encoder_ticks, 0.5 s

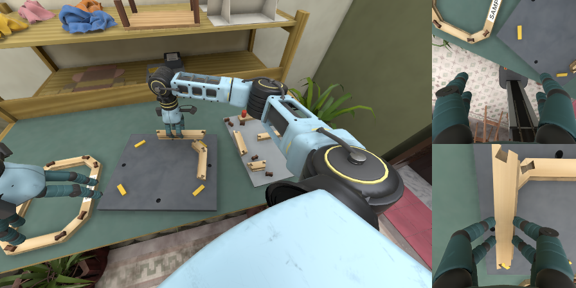R joints 77 36 -77 80 -101 93 80, 548 -192 964, -1 0 -100, -79 61 1, 24, tips 19 -19 131, 19 20 131, -19 20 131, -19 -20 131. L joints 104 49 -86 120 -74 98 -17, 384 147 1107, 0 0 -100, 0 -100 0, 112, tips 19 66 131, 19 -66 131, -19 -66 131, -19 66 131. Torso joints 738. Base. Head -39 52. Camera 113 -47 1431, 48 -39 -79, -62 -78 0
2921,2460,1168,2958,896,3105,2957,24,19,-19,131,19,20,131,-19,20,131,-19,-20,131,3236,2606,1070,3415,1202,3163,1849,112,19,66,131,19,-66,131,-19,-66,131,-19,66,131,738,0,0,2048,1609,2636

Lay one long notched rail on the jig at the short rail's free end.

2918,2307,1149,2750,868,3057,2920,9,19,-4,124,19,-4,120,-19,-3,120,-19,3,121,3236,2606,1071,3416,1203,3163,1850,112,19,66,131,19,-66,131,-19,-66,131,-19,66,131,738,0,0,2048,1609,2636
